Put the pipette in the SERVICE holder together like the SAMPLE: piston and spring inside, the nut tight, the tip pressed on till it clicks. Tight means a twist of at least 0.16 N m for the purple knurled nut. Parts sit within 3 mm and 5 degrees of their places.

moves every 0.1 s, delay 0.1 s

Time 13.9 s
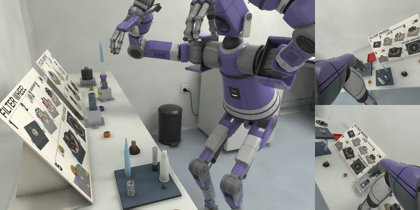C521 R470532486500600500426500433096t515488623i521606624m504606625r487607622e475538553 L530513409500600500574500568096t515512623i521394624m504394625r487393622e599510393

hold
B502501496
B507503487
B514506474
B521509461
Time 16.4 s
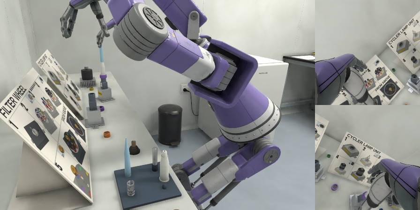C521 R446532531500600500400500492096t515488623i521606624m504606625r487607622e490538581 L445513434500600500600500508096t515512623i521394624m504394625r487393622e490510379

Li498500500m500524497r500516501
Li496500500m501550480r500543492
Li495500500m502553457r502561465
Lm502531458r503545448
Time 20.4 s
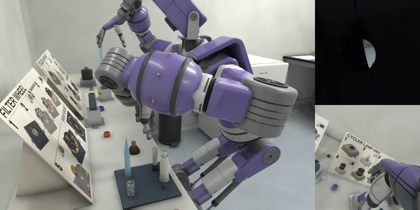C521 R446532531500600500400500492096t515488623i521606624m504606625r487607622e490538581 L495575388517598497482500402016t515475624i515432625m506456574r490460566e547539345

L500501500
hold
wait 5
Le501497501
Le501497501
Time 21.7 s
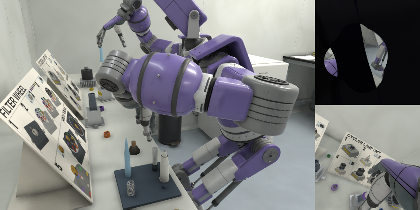C521 R446532531500600500400500492096t515488623i521606624m504606625r487607622e490537581 L495575388517598497482500402016t515475624i515432625m506456574r490460566e547538345

hold
hold
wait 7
L500502500500497500500
L501505499500493500500
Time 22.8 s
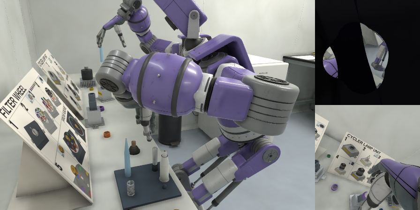C521 R446532531500600500400500492096t515488623i521606624m504606625r487607622e490537581 L495575388517598497482500402016t515475624i515432625m506456574r490460566e548538345

L502508499500488500500
L502510499500485500500
L503511498500483500500
L503512498500484501500
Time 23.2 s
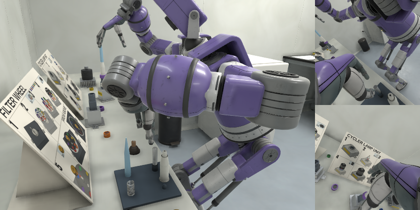C521 R446532531500600500400500492096t515488623i521606624m504606625r487607622e490537581 L496578388518598500498500400016t515475624i515432625m506456574r490460566e553535346

L503515499500488501500
L504519500500493500500
L503518500500497500500
L502515500
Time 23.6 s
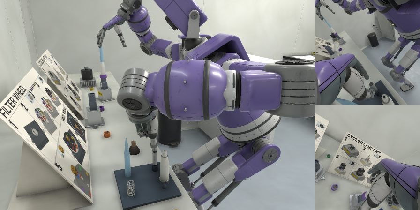C521 R446532531500600500400500492096t515488623i521606624m504606625r487607622e490537581 L497585388517598503515500401016t515475624i515432625m506456574r490460566e560531347

L502508500
L501503500
hold
hold
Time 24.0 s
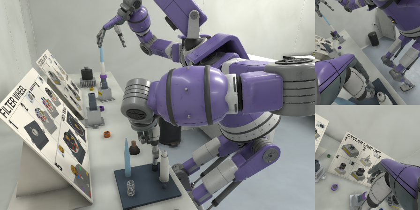C521 R446532531500600500400500492096t515488623i521606624m504606625r487607622e490537581 L498589388517598503516500401016t515475624i515432625m506456574r490460566e561531347

L499500501
hold
L499500501
hold
hold
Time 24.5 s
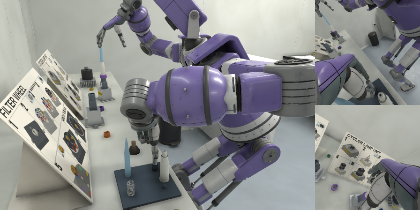C521 R446532531500600500400500492096t515488623i521606624m504606625r487607622e490537581 L497589388517598503516500401016t515475624i515432625m506456574r490460566e560531347

hold
Lt500495500i500504500
hold
Lt500495500i500505500
Lt500496500i500505500
Lt500496500i500505500
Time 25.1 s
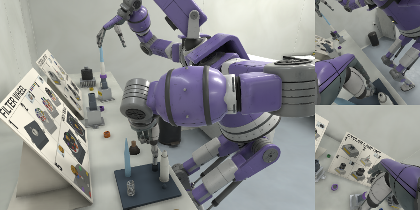C521 R446532531500600500400500492096t515488623i521606624m504606625r487607622e490537581 L497589388517598503516500401009t515470624i515436625m506456574r490460566e560531347

Lt500496500i501505500
Lt500496500i501505500
Lt500499499i500502499
Lt501495498i501506498m500500499r500500499
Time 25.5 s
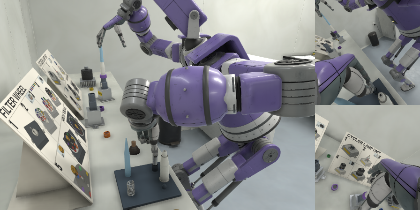C521 R446532531500600500400500492096t515488623i521606624m504606625r487607622e490537581 L497589388517598503516500401003t515467625i516441626m506456574r490460566e560531347

Lt501490497i501509497m500500497r500500497
L500495500t501488497i502510497
L500486500m500500497r500500497
L496475505500498500500i502511496m500500497r500500497
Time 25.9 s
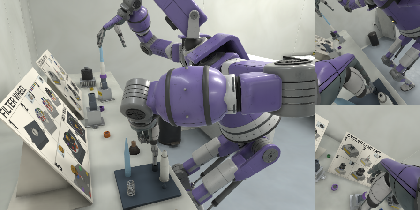C521 R446532531500600500400500492096t515488623i521606624m504606625r487607622e490537581 L497588388517598503516500401002t515466624i516442625m506456572r490459564e560531347

L491467512500496500500m500500497r500500497
L482468523500494500500m500500497r500500497
L474478533500492500500
L469486540500489500500m500500497r500499497
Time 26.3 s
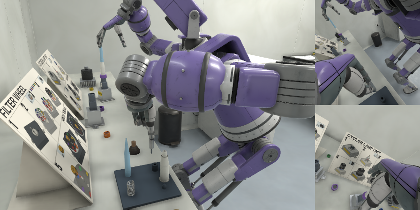C521 R446532531500600500400500492096t515488623i521606624m504606625r487607622e490537581 L494576393517599503521500402002t515466624i516442625m506456568r490459560e557533346

L467488542500488500500
L468487542501489500500m500500497r500499498
L467487542501489500500e448520506
L467487542500488501500m500499498r500499499e446514512
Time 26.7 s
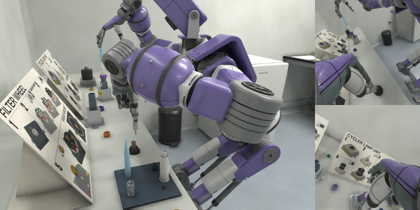C521 R446532531500600500400500492096t515488623i521606624m504606625r487607622e490537581 L480571410517598506536499407002t515466624i516442625m506456565r490458557e538543346

L468487541500488501500e447510516
L467488542501488501500e448507520
L468489541500488500500
L467488542500488500500
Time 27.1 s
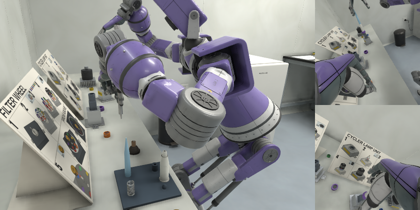C521 R446532531500600500400500492096t515488623i521606624m504606625r487607622e490537581 L467565428515598509551500414002t515466624i516442625m506455563r490457556e515548352

L467488542500489501500
L467487543500489501500
L468488541500488501500
L468488541500488501500
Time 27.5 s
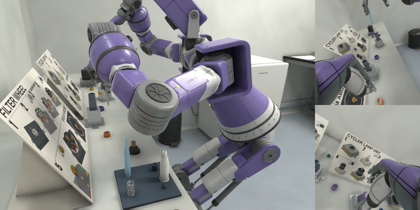C521 R445532531500600500400500492096t515488623i521606624m504606625r487607622e490537581 L453560446514598511564499423002t515466624i516442625m506455563r490457556e495547365

L467488542500488501500e467484538
L468490540500489501500e472484537
L469493539500489501500t502489497e477486535
L476500530500491501500
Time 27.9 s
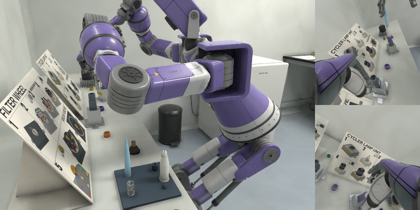C521 R446532531500600500400500492096t515488623i521606624m504606625r487607622e490537581 L439555463512599513576499435002t515466624i516442625m506455563r490457556e481541381

L484508519500494501500
L492511508
hold
hold
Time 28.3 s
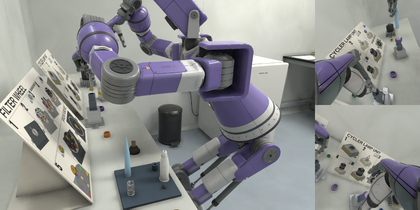C521 R446532531500600500400500492096t515488623i521606624m504606625r487607622e490537581 L432556473510599513581499442002t516466624i516442625m506455563r490457556e476540389

hold
L499503498501500500500
L498506497
L499507498
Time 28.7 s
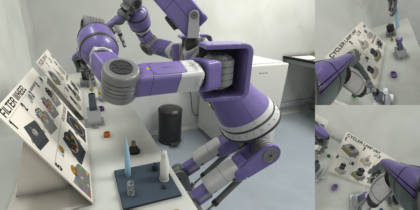C521 R446532531500600500400500492096t515488623i521606624m504606625r487607622e490537581 L432557472510599514581500442002t516466624i516442625m506455563r490457556e476540389

L500506499
hold
hold
hold
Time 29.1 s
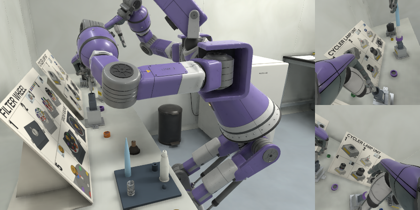C521 R446532531500600500400500492096t515488623i521606624m504606625r487607622e490537581 L432559472510598514582500442002t516466624i516442625m506455563r490457556e476542388

L500501500
L500503500500500499500
L500504500
L500503500
L500502500
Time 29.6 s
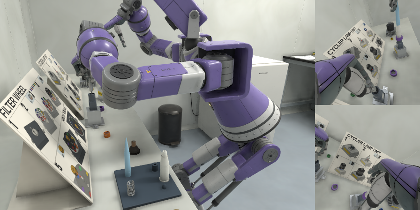C521 R446532531500600500400500492096t515488623i521606624m504606625r487607622e490537581 L432560472511598514582500442002t516466624i516442625m506455563r490457556e476542388

L500502500
L500503500
L500504500
L500504500
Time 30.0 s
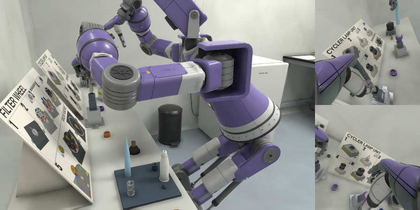C521 R446532531500600500400500492096t515488623i521606624m504606625r487607622e490537581 L432561472511598514582499442002t516466624i516442625m506455563r490457556e476543388

L500505500
L500505500
L501506500
L501505500
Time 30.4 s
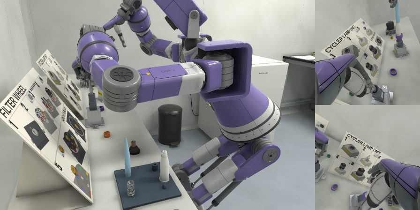C521 R446532531500600500400500492096t515488623i521606624m504606625r487607622e490537581 L432563472511598514581500442002t516466624i516442625m506455563r490457556e477544388

L500504500
L499503500
L500503500
L500502500
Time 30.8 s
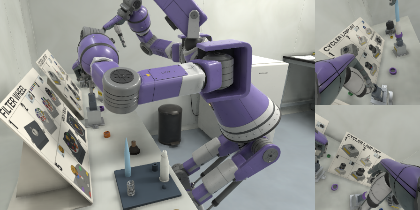C521 R446532531500600500400500492096t515488623i521606624m504606625r487607622e490537581 L432565472511598514581500442002t516466624i516442625m506455563r490457556e477545388

L500503500t502488496i501510497
L500500500
hold
hold
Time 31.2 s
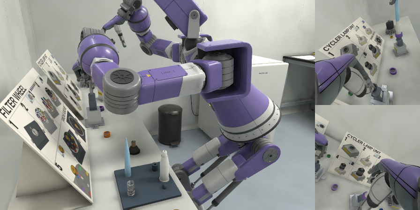C521 R446532531500600500400500492096t515488623i521606624m504606625r487607622e490537581 L432565472511598514581500442002t516465624i516442626m506455563r490457556e477545387

hold
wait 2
L500500500t501495498i501506498
L500499500t499500500i500501500
Lt500501500i500499500
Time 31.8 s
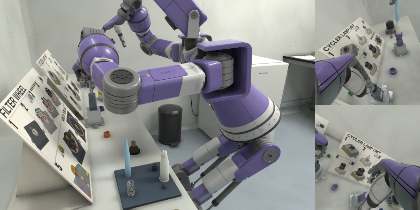C521 R446532531500600500400500492096t515488623i521606624m504606625r487607622e490537581 L432565472511598514581500442002t516466624i516441626m506455563r490457556e477545387

L500497500t500501500i500498500
L500489500t501501500i500498500
L501480498t500502500i499497500
L505474488501499500500t500508500i499491500m500502503r500501504
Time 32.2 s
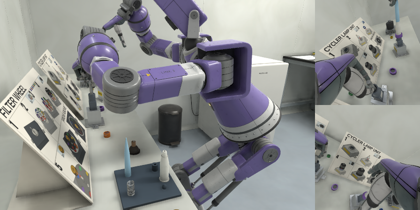C521 R446532531500600500400500492096t515488623i521606624m504606625r487607622e490537581 L432564472511598514582500442006t516468624i516439626m506455563r490457556e477544388

L511475476501497500500t499508500i499491500m500501503r500501505
L517485462501496500500m500501507r500501505
L520498454501495499500r500501505
L522506450501495499500t500501500r500501505e534506457
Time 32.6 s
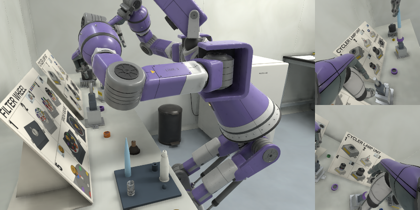C521 R446532531500600500400500492096t515488623i521606624m504606625r487607622e490537581 L436554463510598516584501445017t515475624i515430626m506456567r490459561e481541381

L522507450501494499500t500501500m500500502
L523506449502494499500m500500502
L523506450502495498500m500500502
L523506449501495498500m500500502
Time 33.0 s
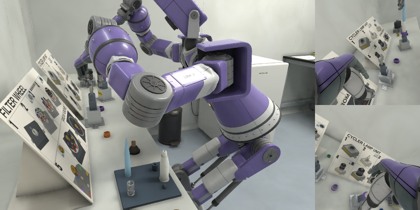C521 R446532531500600500400500492096t515488623i521606624m504606625r487607622e491537582 L445557442509598519588501452018t515476624i515429626m507457571r490460566e496544363

L522506449501495499500m500500502
L522506449501495499500
L522506450501495499500
L522505450501494499500
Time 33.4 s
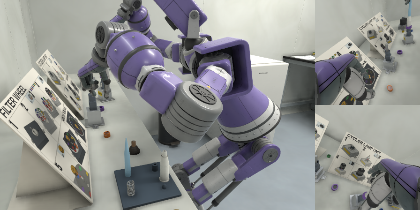C521 R446532531500600500400500492096t515488623i521606624m504606625r487607622e491537582 L455559421508597522591501459018t515477624i515429626m507457574r490460566e519545350

L523505450501494499500
L523506450501495499500
L522506450501495499500
L522506450501494499500e551482505
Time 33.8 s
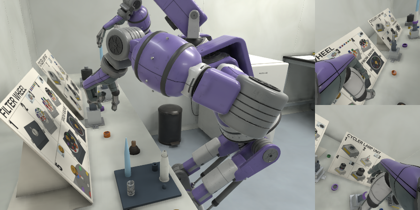C521 R446532531500600500400500492096t515488623i521606624m504606625r487607622e490537581 L464561400507597524594501467018t515477624i515429626m507457574r490460566e545538345

L522505449502494499500
L522506449502494499500
L522508451501495499500
L521515453501495499500
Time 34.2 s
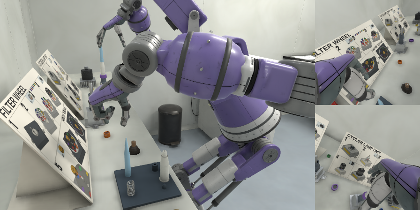C521 R446532531500600500400500492096t515488623i521606624m504606625r487607622e490537581 L473564379506596527597501475018t515477624i515429626m507457574r490460566e565531348

L519523457501495499500
L514533467
L509538479500498499500
L505534489
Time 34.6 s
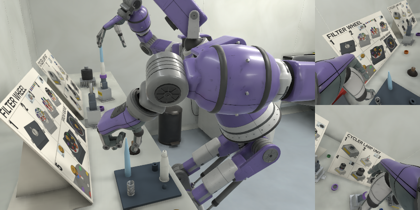C521 R446532531500600500400500492096t515488623i521606624m504606625r487607622e490537581 L481573361505596529598501481018t515477624i515429626m507457574r490460566e575529351

L503524495e500505499
L501512499
hold
hold
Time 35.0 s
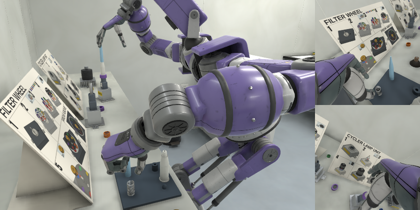C521 R446532531500600500400500492096t515488623i521606624m504606625r487607622e491537582 L482583358505595529598500482018t515477624i515429626m507457574r490460566e575530351

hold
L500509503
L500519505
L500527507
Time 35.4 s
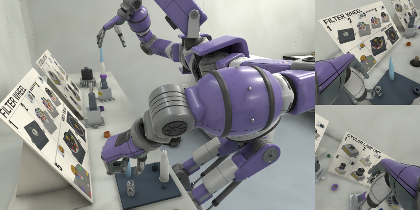C521 R446532531500600500400500492096t515488623i521606624m504606625r487607622e491537582 L482585359505596529598500482018t515477624i515429626m507457574r490460566e575530351

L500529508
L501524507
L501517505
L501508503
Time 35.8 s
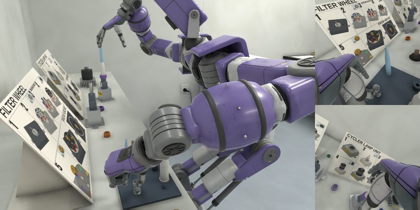C521 R446532531500600500400500492096t515488623i521606624m504606625r487607622e491537582 L482596362505595529598500482018t515477624i515429626m507457574r490460566e574531351

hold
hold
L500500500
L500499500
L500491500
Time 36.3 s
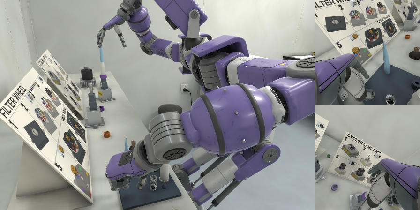C521 R446532531500600500400500492096t515488623i521606624m504606625r487607622e491537582 L483598362505596529598500482018t515477624i515429626m507457574r490460566e573531351

L501482500500501500500
L504477501500506501500
L508478503500511500500
L511486503500515500500
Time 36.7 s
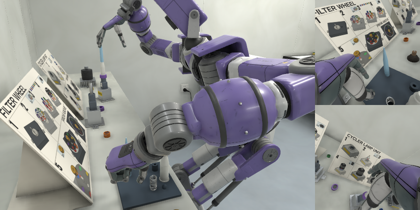C521 R446532531500600500400500492096t515488623i521606624m504606625r487607622e491537582 L483592363506596529598500479018t515477624i515429626m507457574r490460566e575530351

L513493504500517500500
L513497504500518500500
L513498504500518500500
L513499504500518499500
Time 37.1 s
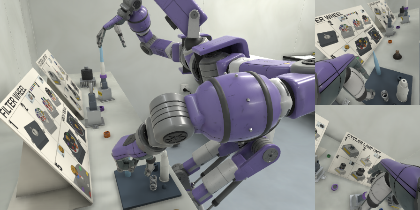C521 R446532531500600500400500492096t515488623i521606624m504606625r487607622e491537582 L489587364512596526590501457018t515477624i515429626m507457574r490460566e575531351

L512500503500516499500
L508502502500512500500
L505504502500507500500
L503503501
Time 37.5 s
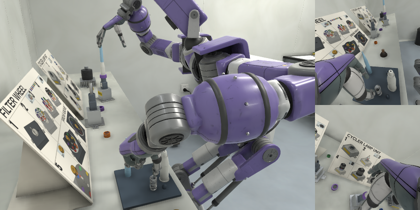C521 R446532531500600500400500492096t515488623i521606624m504606625r487607622e491537582 L494587365518596523578500438018t515477624i515429626m507457574r490460566e573532350

L501501501500501500500
hold
L500500500
L500501500
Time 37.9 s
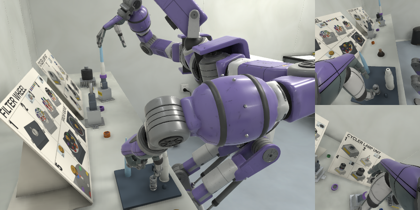C521 R446532531500600500400500492096t515488623i521606624m504606625r487607622e491537582 L495588366518596522576500435018t515477624i515429626m507457574r490460566e573532350

L501506501
L503512503500500499500
L504517504e501504500
L504518505
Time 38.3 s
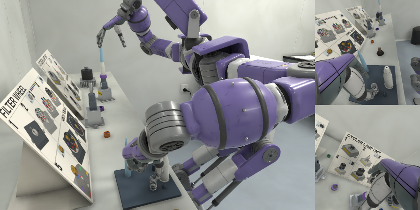C521 R446532531500600500400500492096t515488623i521606624m504606625r487607622e491537582 L495592366519596522576500435018t515477624i515429626m507457574r490460566e573532350

L503516504
L502512502
L501506501
hold
